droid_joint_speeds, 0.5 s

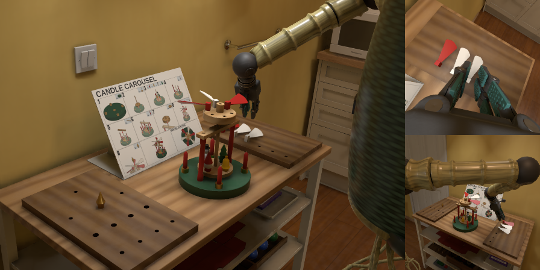R joints 109 73 39 107 61 76 -46, 605 -638 145, 0 -50 -87, -100 1 -1, 20. Torso joints 827. Base. Camera 143 893 752, 36 -84 -41, -91 -41 6

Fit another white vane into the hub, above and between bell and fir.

[-0.22, -0.18, 0.00, -0.21, 0.20, -0.08, 0.40, 0.82, 0.000, 0.000, 0.000, 0.000]
